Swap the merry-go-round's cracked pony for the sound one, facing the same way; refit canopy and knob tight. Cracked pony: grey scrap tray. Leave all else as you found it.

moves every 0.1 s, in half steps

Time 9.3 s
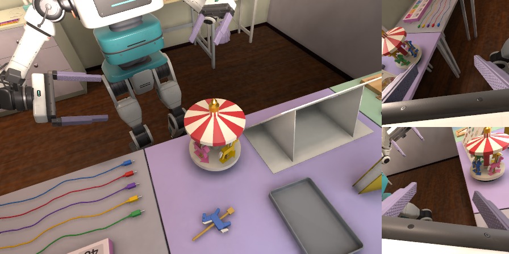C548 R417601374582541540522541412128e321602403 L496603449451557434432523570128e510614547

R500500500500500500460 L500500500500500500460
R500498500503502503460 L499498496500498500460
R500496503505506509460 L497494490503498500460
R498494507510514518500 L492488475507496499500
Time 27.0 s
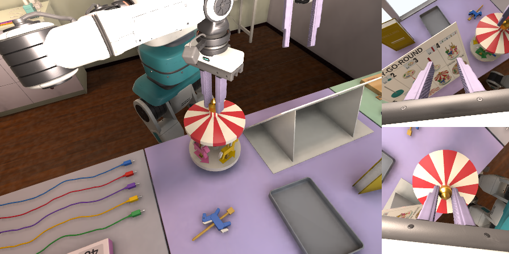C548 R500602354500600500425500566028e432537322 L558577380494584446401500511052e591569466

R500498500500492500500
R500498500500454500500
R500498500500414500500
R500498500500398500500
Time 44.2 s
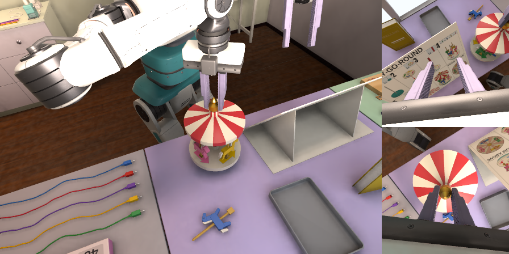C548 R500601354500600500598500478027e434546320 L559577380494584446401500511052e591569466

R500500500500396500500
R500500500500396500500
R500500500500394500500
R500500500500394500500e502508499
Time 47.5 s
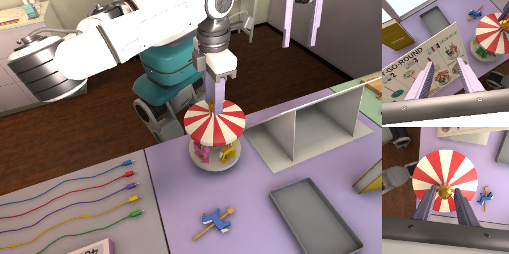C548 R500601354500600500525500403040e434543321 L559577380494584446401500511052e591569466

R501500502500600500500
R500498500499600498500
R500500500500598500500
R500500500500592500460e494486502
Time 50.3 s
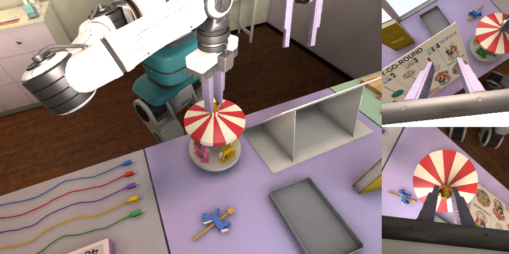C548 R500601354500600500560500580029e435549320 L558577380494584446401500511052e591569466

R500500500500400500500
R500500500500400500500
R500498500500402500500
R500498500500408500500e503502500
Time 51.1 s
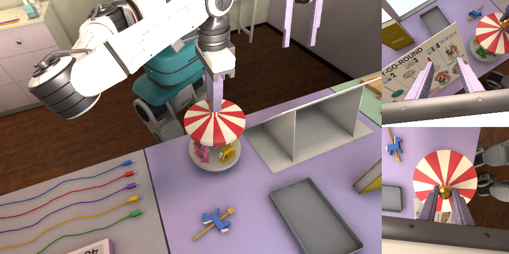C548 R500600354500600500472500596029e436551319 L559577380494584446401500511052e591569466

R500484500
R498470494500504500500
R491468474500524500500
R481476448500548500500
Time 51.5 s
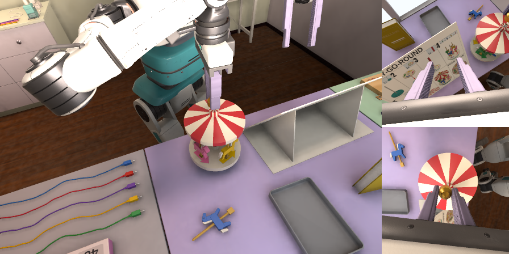C548 R499595350500600500485500599029e435549320 L559577380494584446401500511052e591569466

R473486426500568500500
R468498415500580500500 L497500500
R465514420498580501500 L488504495503508497500
R462526433498574501500 L470512486505518496500e496486480
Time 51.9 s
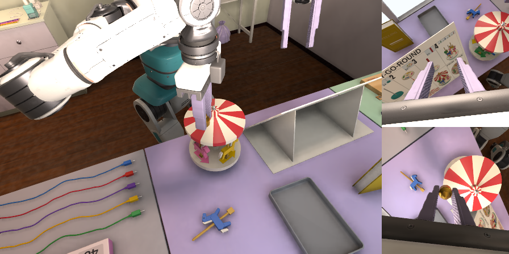C548 R492596333500600500543500590029e423551320 L556578379493585447401501515052e591569465

R461542447498566501500 L447520474508530494500e494480468
R458558462500558500500 L427526465511544491500e483482439
R457572476499548498500 L414530459512552490500
R456582487499542498500e442520517 L409532459512554493500
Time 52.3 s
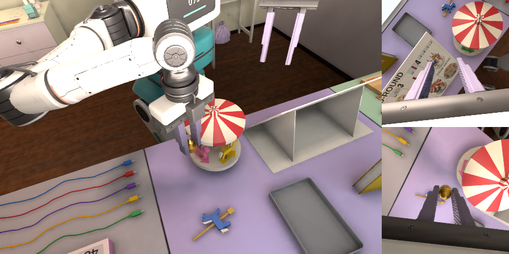C548 R484607325500600500573500568029e410556322 L542583372484589457410504543052e587566453

R456586495500540500500 L409532459509556495500
R456588495500540500500 L410532458507556496500
R455588493500538500500 L410532458506556498500
R455588493500538500500 L409530459503556500500
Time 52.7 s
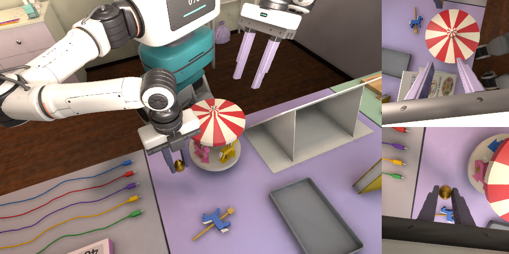C548 R472630324500600500592500539029e398561326 L520591362470592476441502581052e577565435

R455588496500540500500 L413530461503554503500
R456586495500540500500 L421528464501550504500
R461580493500534500500 L441520473498538504500
R468570496500528500500 L464512485500522503500
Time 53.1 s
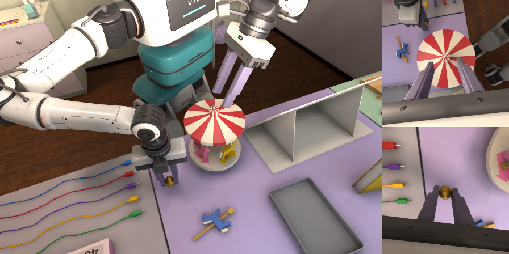C548 R463648322500600500599500512029e391563330 L504596355462592488471500596052e565566423

R480552498500518500500 L484504493500510503500
R493534501 L495502497498504501500
R500520500
R502512499500500500523
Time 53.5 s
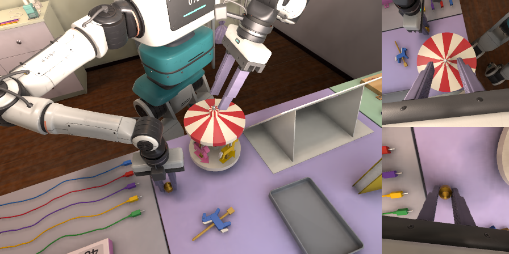C548 R462656322500600500600500506029e391565331 L503597355461591489474500597052e563566421

R500506500
hold
hold
hold
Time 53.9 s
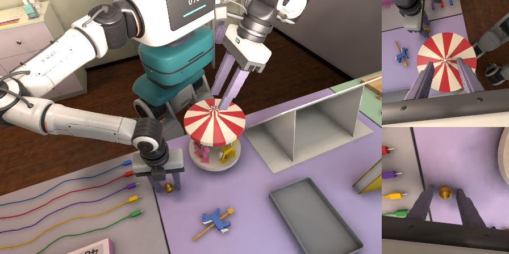C548 R461656322500600500600500506052e391565331 L503597355461591489474500596052e563566421

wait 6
R500502500
hold
hold
hold
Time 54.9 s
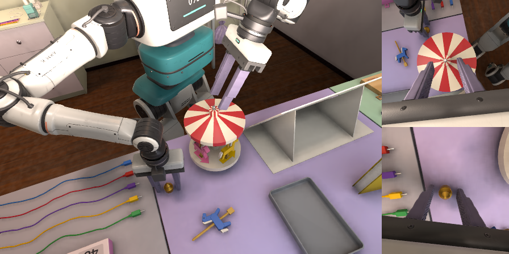C548 R461656322500600500600500506052e391565331 L503597355461591489474500596052e563566421

R500492500 L494510499
R500484500 L490524498
R500470500 L486534496500498500500
R500460500 L485534497
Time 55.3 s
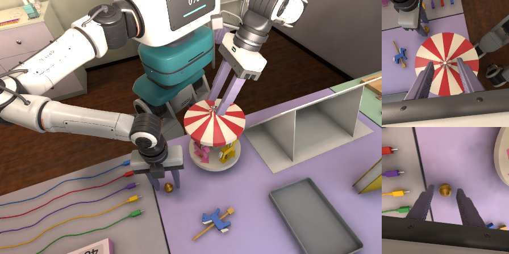C548 R462651322500600500600500506052e390564331 L501602354461591489473500596052e563569421

R500456500 L487528497
R500456500 L492518496
R500466500 L496508498
R500480500
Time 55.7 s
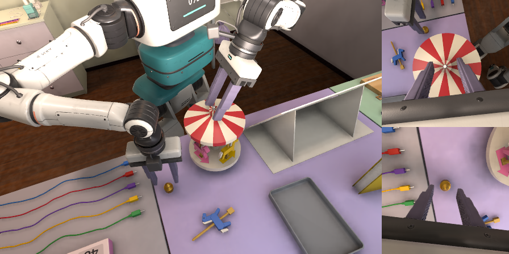C548 R462643322500600500600500506052e388562332 L499605354461591489473500596052e562571421

L500502500
R500498500
hold
L500500500500500500460
L500500500500500500460
L500500500500500500460
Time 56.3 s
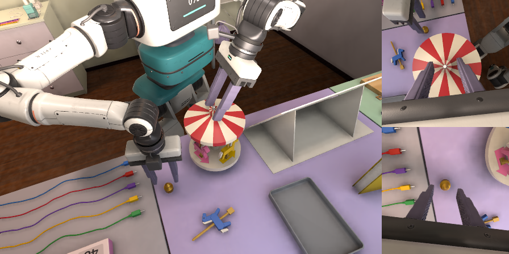C548 R462642322500600500600500506052e388562332 L499606354461591489473500596052e562571421

hold
L500500500500500500469
hold
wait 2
R501498502500512497480 L500500500500492500500
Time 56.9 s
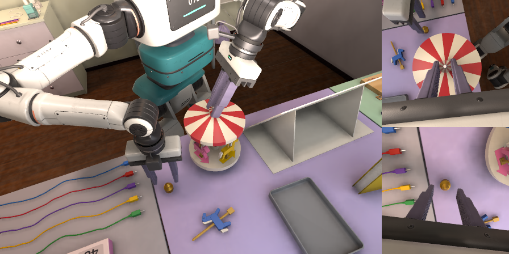C548 R462642322500600500600500506052e388562332 L499606354461591489473500596025e562571421

R503494503502526496500 L500500500500480500500
R502488506505548493500 L502500499500470500500e508512509
R505484509508568491500 L502500499500464500500
R506482511512576490500 L502500499500460500500
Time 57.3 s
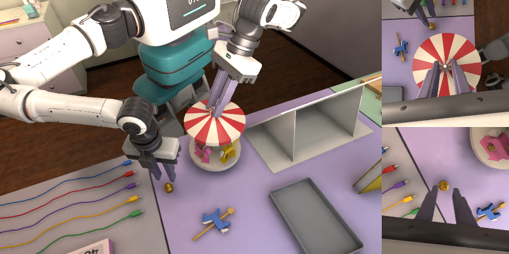C548 R462640324506600503596495471032e385561334 L499606353464591481453500588025e564573423

R506480511515580490500 L500500500500458500500
R508480509516582492500 L500500500500458500500
R506480511518582493500 L502500499501458502500
R506480511521580493500 L502500499501458502500
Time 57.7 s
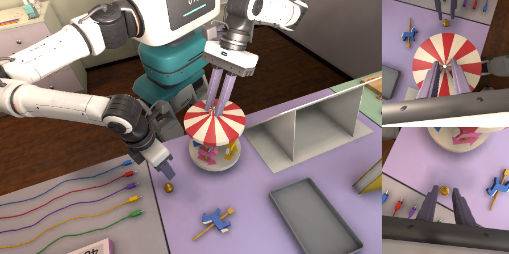C548 R464636326516598508560497420032e381559338 L499606353472591470428500569025e565573424

R506480511523580494500 L502500499500458500500
R505480509526580497500 L500500500500458500500
R506480511527580498500e482500515 L500500500501458502500
R506480511528578500500e482500515 L502500499501460502500
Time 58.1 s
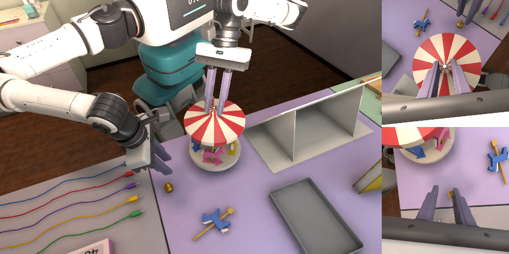C548 R465631328526596514503513401032e377558342 L500606353483591463409500542025e564572423

R505480512530578499500e480498517 L502500499500460500500
R506480511531578500500e483496517 L502500499500458500500
R506480511535576502500e484498516 L500500500500458500500
R506480511537574503500e487498516 L501500502500458500500
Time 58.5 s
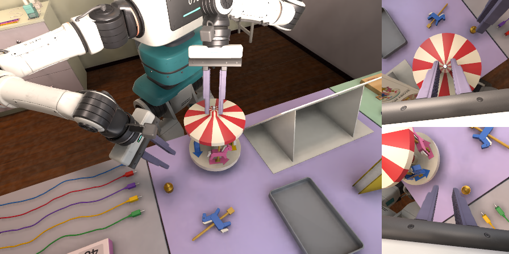C548 R466627330534592518455533417032e373558346 L500606353494591460401500516025e561571421

R505480509539574504500e486498517 L503500500500458500500e482480484
R506478511541572505500 L502500499500458500500e483456483
R506478511541572505500 L500500500500460500500e484446484
R506480511544572505500 L501500502501470502500e490460490
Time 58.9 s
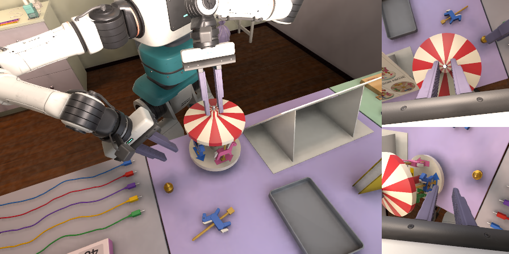C548 R467622332543587524419549467032e370557349 L500606353507591459401500484025e557563417

R503480510546570509500 L501500502501480502500e492474494
R505478509547568510500 L500500500500496500500
R506478511549566509500 L500500500500508500500e508486504
R506478511552564509500 L500500500500518500500e515490508
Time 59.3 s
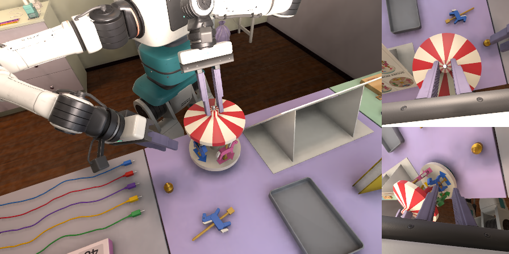C548 R469617335553580528417542537032e368556353 L501606353510591460403500475025e557559417

R505480509553564511500 L500500500500524500500
R505480509553560513500e493500511 L500500500500520500500
R505480509550554513500e493500511 L498500501500512500500
R504484507536540509500e495498509 L498500501500506500500
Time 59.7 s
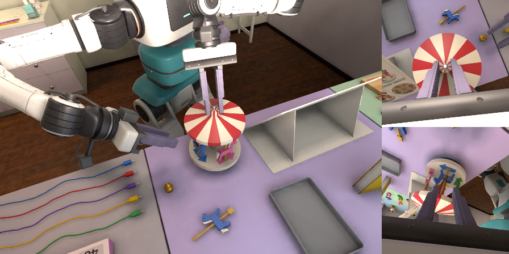C548 R470613337560573533443511581032e366555355 L500606353505591459401500489025e560560419

R501490504522522505500e497496505
R503496503511510501500e498500501
R501500502506504501500
hold
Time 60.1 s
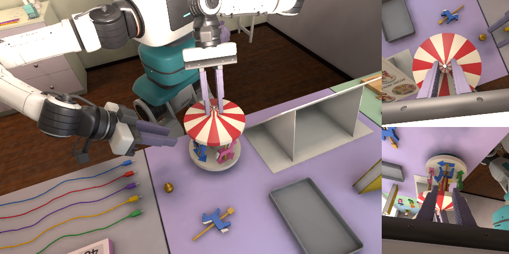C548 R470611338563570534453500588032e366554356 L500606353504591459401500490025e560559419

L500500500
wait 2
L500494500
L500486500
L500472500
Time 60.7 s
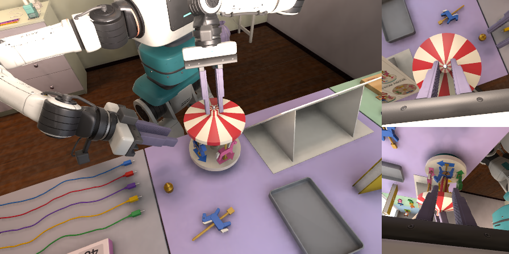C548 R470611338562570534452500588032e366554356 L500605353504591459401500490025e560559419

L500460500500500500500
L500446500
L500434500
L500430500
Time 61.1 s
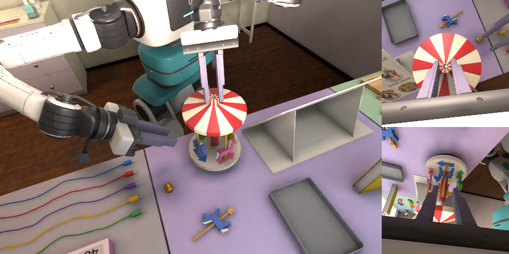C548 R470611338562570534452500588032e366554356 L500593353504591460401500490025e559553418

L504434502e497448505
L519448510e514446520
L539464522e533468530
L561484535
